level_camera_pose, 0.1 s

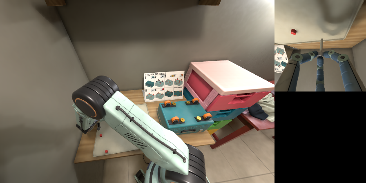R -256 654 438, 14 62 77, -82 -37 44, 9, tips 0 -15 146, 13 10 146, -5 3 141. Base. Camera 756, 0 69 72, 100 0 0
R436663359514562577418463544009t500500500i500500500m500500500 B500500500

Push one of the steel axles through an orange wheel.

R444655361514571569417471547000t500509496i491488494m501499500
